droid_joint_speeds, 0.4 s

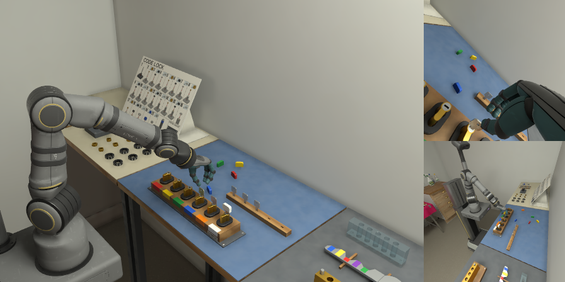R joints 55 -1 41 126 31 13 -37, 481 -68 117, 11 -1 -99, 99 -8 11, 12, tips 13 27 104, 18 52 105, 4 52 105. Torso joints 513. Base. Camera -201 -900 823, 58 67 -47, 76 -65 1

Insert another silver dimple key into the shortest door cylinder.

[-0.17, 0.65, -0.24, -0.65, -0.86, 0.19, 0.44, 0.84, 0.000, 0.000, 0.000, 0.000, 0.000, 0.000, 0.000, 0.000, 0.000, 0.000, 0.000, 0.000, 0.000]
